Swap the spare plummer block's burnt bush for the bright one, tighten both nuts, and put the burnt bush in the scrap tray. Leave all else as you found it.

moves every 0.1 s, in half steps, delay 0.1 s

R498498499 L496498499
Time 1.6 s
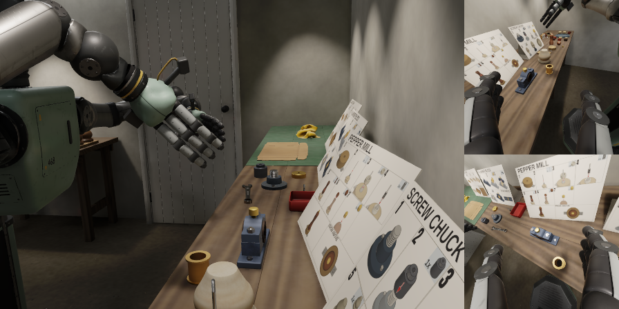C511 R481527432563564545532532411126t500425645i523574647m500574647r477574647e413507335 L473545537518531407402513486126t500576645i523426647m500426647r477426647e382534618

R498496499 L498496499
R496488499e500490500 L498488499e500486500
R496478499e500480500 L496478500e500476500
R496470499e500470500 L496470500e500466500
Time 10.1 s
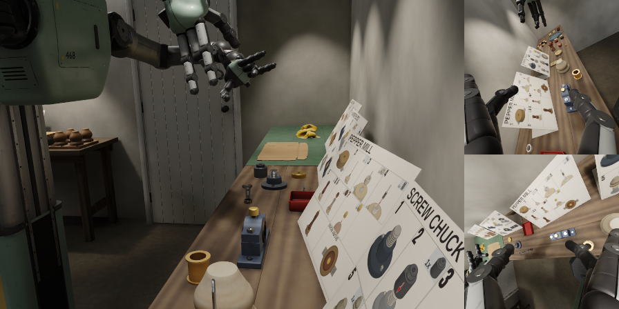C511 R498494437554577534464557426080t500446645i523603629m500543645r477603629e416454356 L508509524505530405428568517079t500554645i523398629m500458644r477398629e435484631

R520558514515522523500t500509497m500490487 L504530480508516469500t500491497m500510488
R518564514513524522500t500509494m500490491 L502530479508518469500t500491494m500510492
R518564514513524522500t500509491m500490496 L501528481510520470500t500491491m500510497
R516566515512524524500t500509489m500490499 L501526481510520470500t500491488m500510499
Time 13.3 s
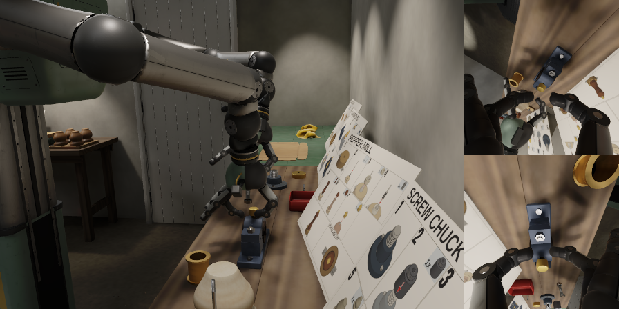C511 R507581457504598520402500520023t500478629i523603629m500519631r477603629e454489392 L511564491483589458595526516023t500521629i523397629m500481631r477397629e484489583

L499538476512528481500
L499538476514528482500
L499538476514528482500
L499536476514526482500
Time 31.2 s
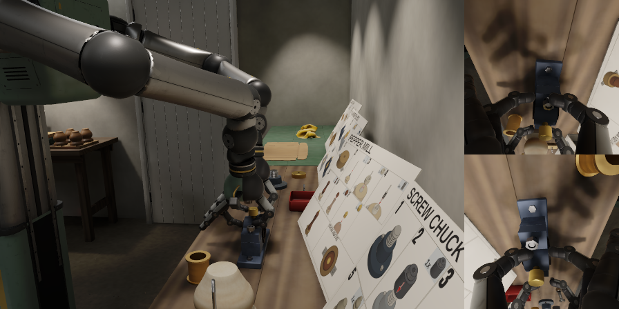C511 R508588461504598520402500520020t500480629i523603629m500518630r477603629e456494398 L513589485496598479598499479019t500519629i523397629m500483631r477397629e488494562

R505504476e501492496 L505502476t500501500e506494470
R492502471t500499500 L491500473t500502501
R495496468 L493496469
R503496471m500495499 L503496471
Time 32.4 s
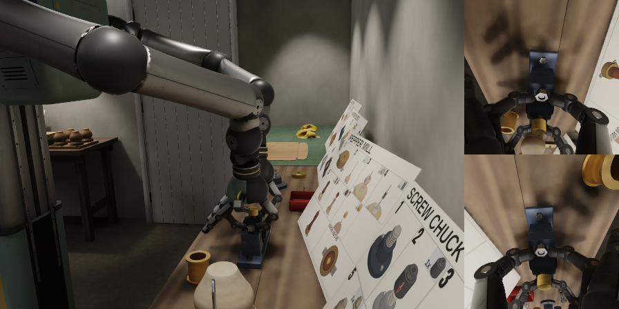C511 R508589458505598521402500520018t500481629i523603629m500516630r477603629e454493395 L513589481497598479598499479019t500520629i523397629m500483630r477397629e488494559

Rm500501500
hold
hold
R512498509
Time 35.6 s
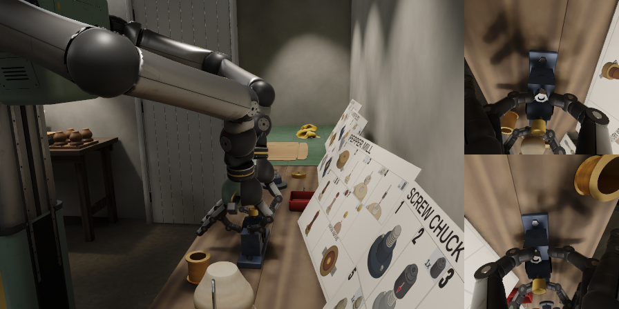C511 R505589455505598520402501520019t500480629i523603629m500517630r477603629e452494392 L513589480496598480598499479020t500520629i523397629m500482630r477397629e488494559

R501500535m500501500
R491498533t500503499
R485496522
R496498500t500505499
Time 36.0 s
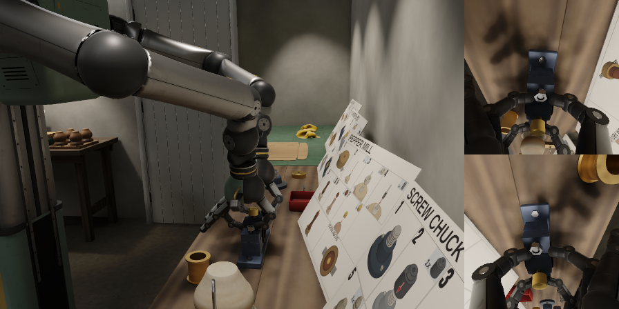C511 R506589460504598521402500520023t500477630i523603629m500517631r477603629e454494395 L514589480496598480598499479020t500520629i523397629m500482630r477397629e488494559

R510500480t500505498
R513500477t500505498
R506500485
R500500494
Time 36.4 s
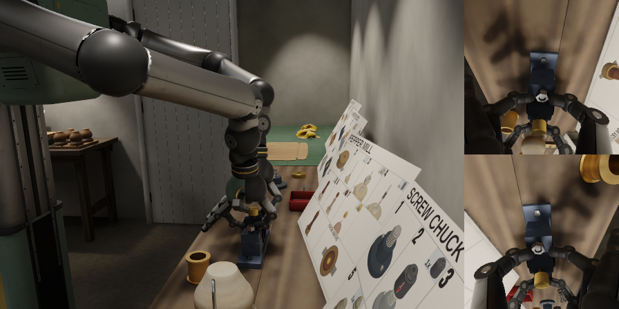C511 R508589458504598521402500520019t500481629i523603629m500518631r477603629e454494395 L513589481496598480598499479020t500520629i523397629m500482630r477397629e488494559

R499498497
hold
Rt500501500
hold
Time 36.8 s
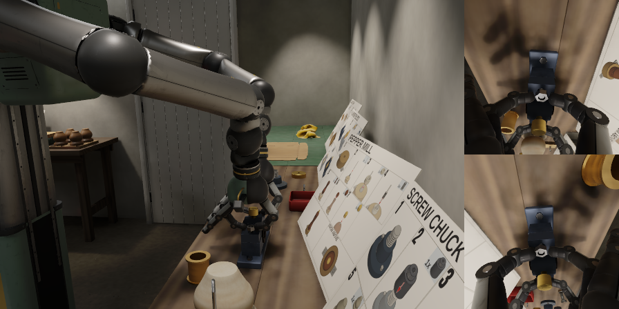C511 R508589458504598521402500520018t500482628i523603629m500518631r477603629e454494395 L513589481496598480598499479020t500520629i523397629m500482630r477397629e488494559

Rt500501500
R497498501500498500500t500499500
R497498501500492500500 L497498501500508500500
R497498501500486500500 L497498501500518500500
R497498501500482500500 L497498501500526500500
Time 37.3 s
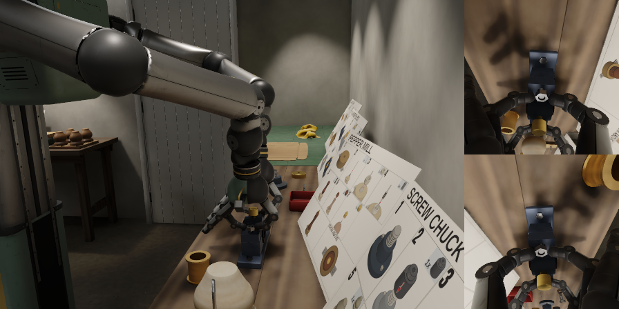C511 R508589458504598521402500518018t500482629i523603629m500518631r477603629e454493395 L513589481496598480597499476020t500520629i523397629m500482630r477397629e488494559

R498498499500484500500t500499500 L498498499500532500500
R498498499500490500500 L499498502500536500500
L499498502500536500500
L497498501500534500500
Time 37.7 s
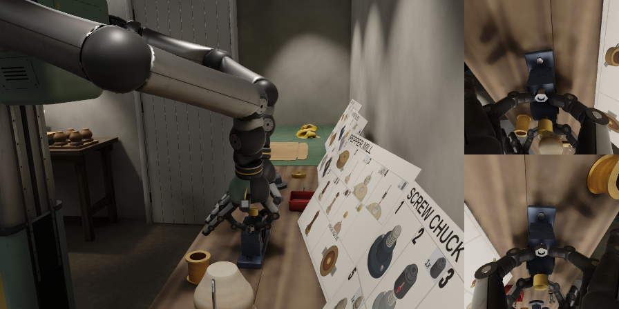C511 R508589458501598521400500506019t500481629i523603629m500518631r477603629e455492397 L513589481490598482587500451021t500520629i523397629m500482630r477397629e490491555

L497498501500534500500
L497498501500528500500
L496498499500520500500
L498498499500512500500
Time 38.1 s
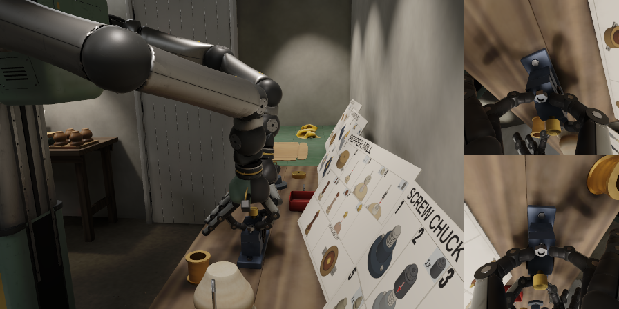C511 R508589458501598521400500507019t500481629i523603629m500518631r477603629e455492397 L513589481486598484574500433021t500520629i523397629m500482630r477397629e490489552

hold
hold
Rt500502500m500498500 Lt500498499m500502500
Rt500505500m500495500 Lt500495500m500505500
hold
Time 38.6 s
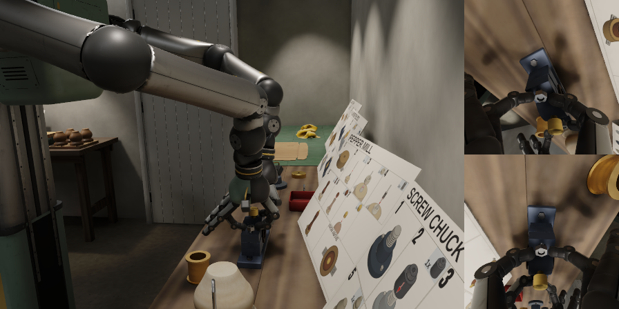C511 R508589458501598521400500507016t500482629i523603629m500516631r477603629e455492396 L513589481486598485572500430018t500518629i523397629m500483631r477397629e490489551

Rt500501500m500495500 Lt500496500m500499500
Rt500500499i500499501m500497498r500499501 Lt500499500
Rt500503497i500495504m500493495r500495504 Lt500499498i500502502m500506497r500502502
Rt500507496i500494505m500489493r500494505 L497498501t500497497i500506505m500512495r500506505
Ri500494505r500494505 Lt500495496m500515493
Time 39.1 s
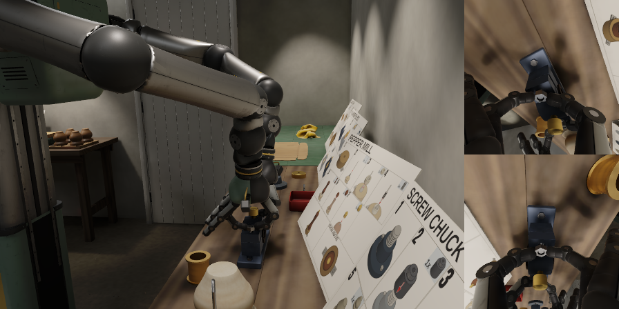C511 R508589458501598521400500507012t500483628i523599632m500513630r477599632e455493397 L513589481486598485572500430014t500516628i523399631m500484630r477399631e490489551

Rt500507497i500494505m500489495r500494505 Li500506505m500512494r500506505
Rt500507497i500494505r500494505 Lt500494497i500506505m500512495r500506505
R498498499500502500500i500493505r500493505 L500496500501502498500i500506505r500506505
R498498499500512500500i500494504m500489494r500494504 L500496500501512498500i500507505m500512494r500507505
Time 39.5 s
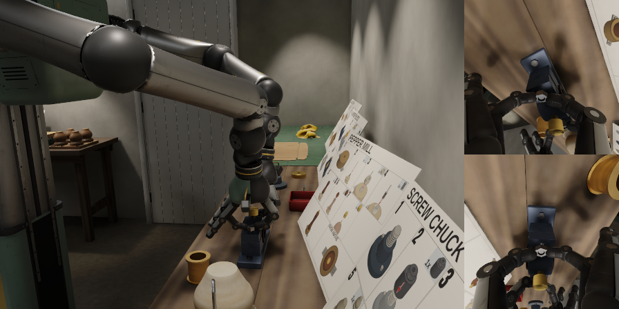C511 R508589458501598521400500507012t500484628i523592638m500513630r477592638e455493397 L513589481486598485571500430012t500515628i523406636m500486630r477406636e490489551

R498498499500522500500 L500498500500522500500i500506504r500506504
R498498499500526500500i500496502r500496502 L500498500500526500500
R498498499500528500500i500496502r500496502 L500496500500528500500i500504502r500504502
R497498501501528498500i500496502r500496502 L500496500500528500500
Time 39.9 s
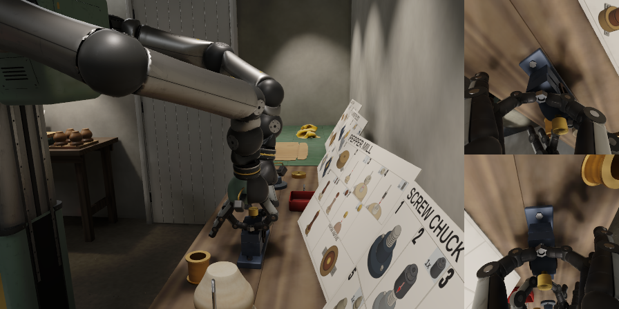C511 R508589458505598520403499526012t500484628i523586641m500513630r477586641e454494395 L513589481483598488558500418012t500515628i523413641m500486630r477413641e491487547

R497498501499522497500i500495502r500495502 L500496500500524500500i500504502r500504502
R498498499500500500500 L500496500500500500500i500505502r500505502
R497498501500476500500i500495502r500495502 L500496500500476500500
R497498501500464500500e515482512 L500496500500466500500i500505502r500505502
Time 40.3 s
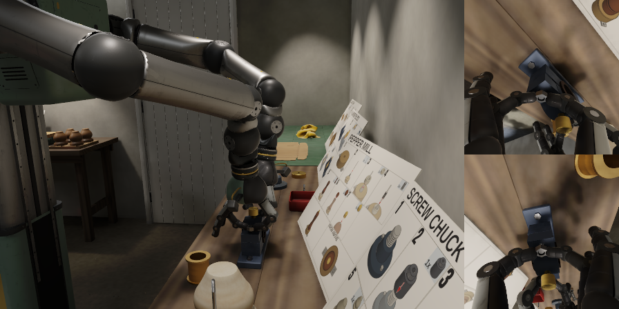C511 R508589458506598520404500526012t500484628i523581644m500513630r477581644e454495395 L513589481483598488557500418012t500515628i523418643m500486630r477418643e491487547

R497498501500462500500 L498496499500464500500
R498496499500464500500 L498496499498462499500
R498496499500464500500 L498496499498462499500
R498498499500464500500 L498498499500462500500
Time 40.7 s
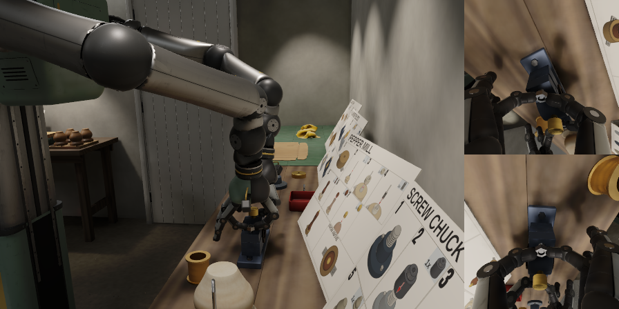C511 R508589458500598521400500499012t500484628i523579644m500513630r477579644e456491397 L513589481487598484577499436012t500515628i523421644m500486630r477421644e490490553

R497498501500464500500 L498498499500464500500
R497498501500466500500 L498498499500468500500
R498496499500468500500 L498496499500468500500
R498496499500470500500 L498496499500470500500
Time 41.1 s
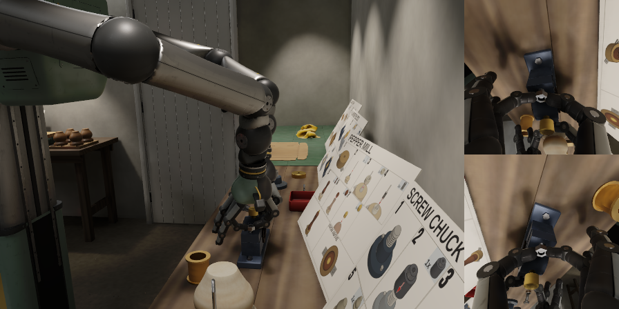C511 R508589458495598520403500475012t500484628i523579644m500513630r477579644e458489400 L513589481491598481590500456012t500515628i523421644m500486630r477421644e489492556

R497496501500474500500 L497496501500474500500
R497496501500484500500 L497498501500484500500
hold
hold
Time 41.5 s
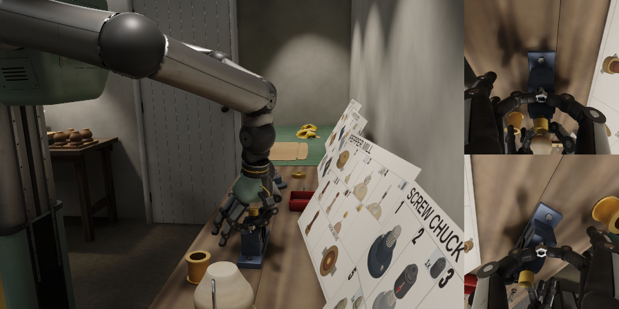C511 R508588458492598519408500461012t500484628i523579644m500513630r477579644e460487403 L513589481494598480596500471012t500515628i523421644m500486630r477421644e489494559

R498498499
hold
hold
R497486501 L496486500
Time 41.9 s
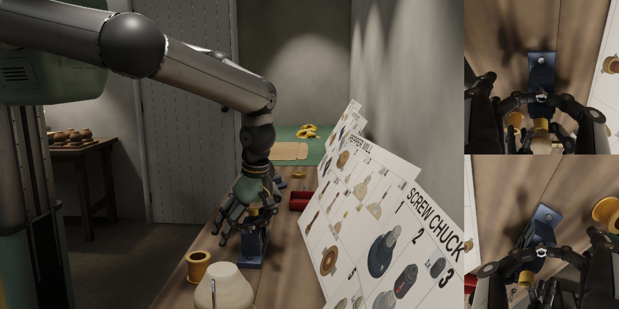C511 R508588458492598519408500461012t500484628i523579644m500513630r477579644e460487403 L513589481494598480596500470012t500515628i523421644m500486630r477421644e489494559

R496476500 L493474501500498500500
R485472500500508500500 L479468509
R470474499498518499500 L458470520500496500500
R453476499498526499500 L434482530500494500500
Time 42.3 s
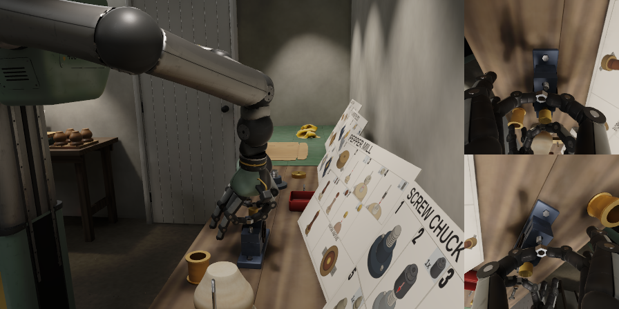C511 R505583458493598519406500467012t500484628i523579644m500513630r477579644e458485398 L509583483495598480596499472012t500515628i523421644m500486630r477421644e489492564

R442482500500532500500 L419502537500494500500e486508551
R435498500500536500500 L418536538502494501500
R434516498500536500500 L429564532500494500500
R434544498500536500500 L445580525499494502500
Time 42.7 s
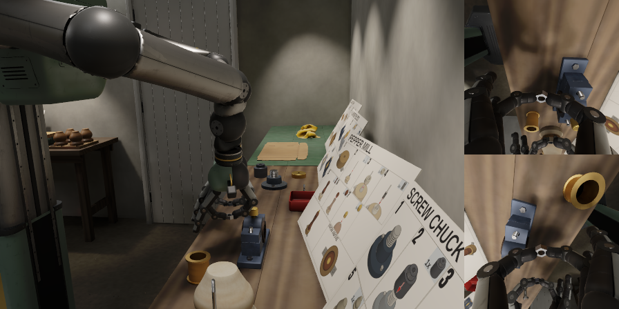C511 R492583457499598520400500492012t500484628i523579644m500513630r477579644e451489387 L493590490496598480597499477012t500515628i523421644m500486630r477421644e484497574

R438562499500536500500 L460576519
R444576499502532501500 L473564513500498500500
R455578499502526501500 L484546507
R472560500500516500500 L493530501
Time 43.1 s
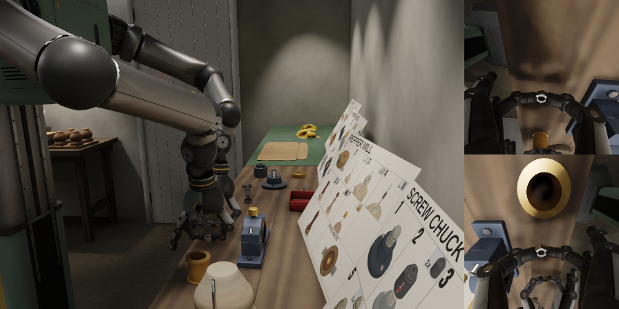C511 R482596457503598520401500514012t500484628i523579644m500513630r477579644e445497384 L487603493496598480598500479012t500515628i523421644m500486630r477421644e481503576

R483544500500508500500 L497524503
R491532501501504498500 L497514501
R496524500 L497506501
R498512499
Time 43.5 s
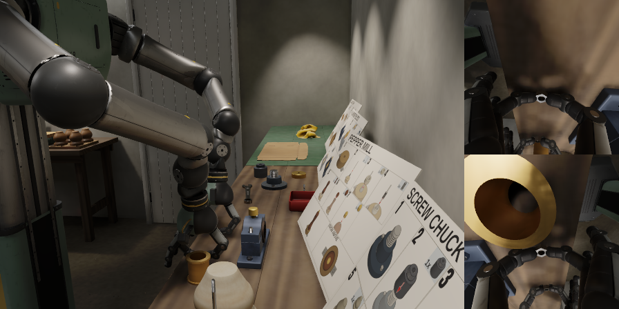C511 R479606457504598520402500520012t500484628i523579644m500513630r477579644e442504384 L486608493496598479598500479012t500515628i523421644m500486630r477421644e480506575

R497504501
hold
hold
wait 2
Rt500505497i500499501m500491496r500499501 Lt500496498i500501501m500509495r500501501
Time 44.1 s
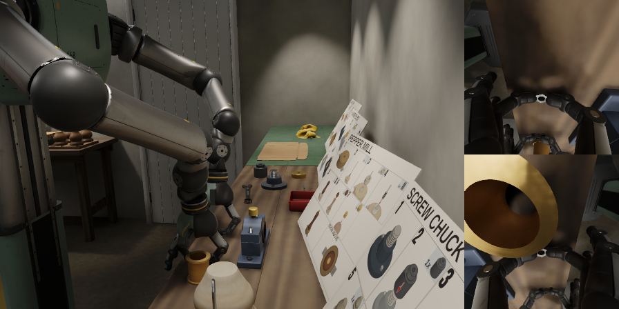C511 R479607457504598520402500520012t500484628i523579644m500513630r477579644e441505385 L486608493496598480598500479012t500515628i523421644m500486630r477421644e480506575

Rt500502499i500499500m500497499r500499500 L499500502t500499499i500501500m500503498r500501500
Rt500499500i500500499m500500501r500500499 Lt500501500i500500499m500500501r500500499
Ri500501500m500500499r500501500 Li500499500m500499500r500499500
R497496501t500499500i500501500m500500499r500501500 Lt500501500i500499500r500499500
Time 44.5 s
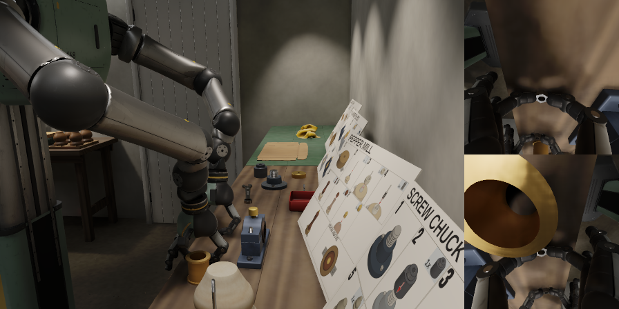C511 R479607457504598520402500520014t500483629i523578644m500515631r477578644e441505385 L487608493496598479598500479014t500517628i523422644m500485630r477422644e479506575

Rt500499500m500501499 L498498499t500501500m500499500
R500490500t500497500m500503499 L498492499t500503500m500497500
R498482499t500492501i500508496m500507499r500508496 L498482499t500508501i500492496m500492500r500492496
R494466498499500497500t500492500i500514492m500508500r500514492 L500466500t500509501i500486492m500491500r500486492
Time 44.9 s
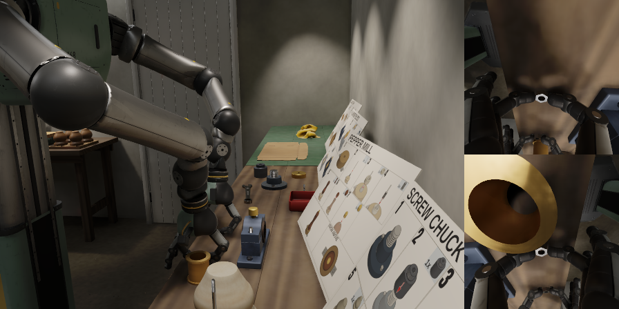C511 R479605457504598521402500520020t500480629i523580644m500518630r477580644e441504384 L487606493496598480598500479021t500520628i523420644m500482630r477420644e480506575

R490452494496502494500t500495500i500514492m500505501r500514492e501474481 L501450496t500506500i500486492m500494500r500484490
R488442482491502484500i500513491r500513491e494468472 L509434488497500501500i500487491m500498500r500487491
R490438472489502474500i500511492r500511492e484468465 L518420477493500501500t500501500i500489492r500490492
R516438461486504471500 L525416469493500501500r500493494
